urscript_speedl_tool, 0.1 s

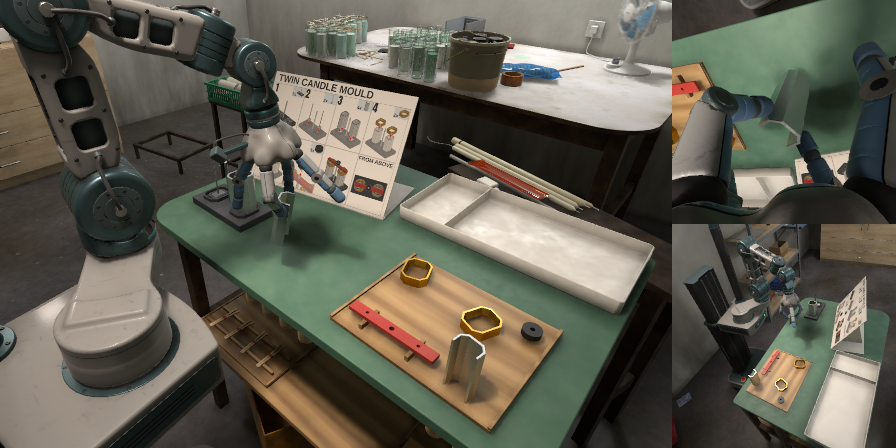R -97 443 746, 16 99 -1, 17 -2 99, 40, tips 0 -28 157, 97 0 155, 0 31 158, -109 0 151. Base. Camera 602, 0 55 83, 100 0 0

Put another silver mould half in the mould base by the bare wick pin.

speedl(in_tool([0.191, 0.140, -0.036, -0.22, -0.16, -0.81]), a=5)
rq_move(215)
set_thumb([0.000, 0.000, 0.000])
set_index([0.000, 0.000, 0.000])
set_middle([0.000, 0.000, 0.000])
set_ring([0.000, 0.000, 0.000])
set_base([0.000, 0.000, 0.00])
